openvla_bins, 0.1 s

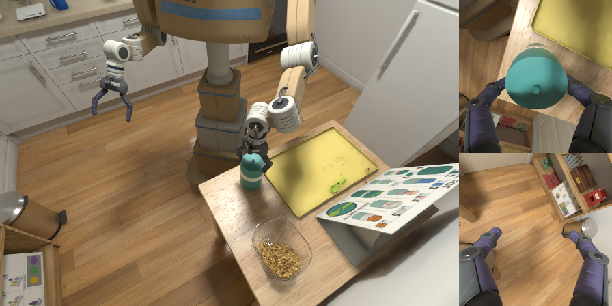R -464 -151 850, -25 92 32, -96 -19 -22, 106, tips 0 -62 146, 0 61 147. L 84 38 787, 1 57 82, 82 46 -33, 81, tips 0 50 145, 0 -47 146. Base. Camera 805, -2 -58 -82

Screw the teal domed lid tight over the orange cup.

128 128 128 128 128 128 215 128 128 128 128 128 128 128 128 128 128 128 128 131 128 139 128 128 111 129 128 128 128
